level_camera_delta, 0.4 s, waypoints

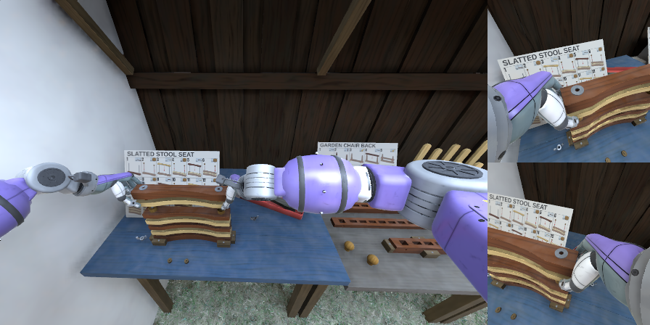R -60 394 379, -45 89 2, 3 -1 100, 22, tips 15 21 124, 14 72 125, 6 45 63, -10 43 56. L -339 394 387, 45 89 -1, -3 1 -100, 22, tips 16 -21 124, 15 -72 125, 7 -45 63, -10 -43 55. Base. Head 2 33. Camera 1449, 0 55 84, 100 0 0

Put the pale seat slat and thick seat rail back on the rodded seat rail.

R501506500500500500485t501520495i503480495m500500500r500500500 L500506501500500500485t502479495i503521494m500500500r500500500 B500500500
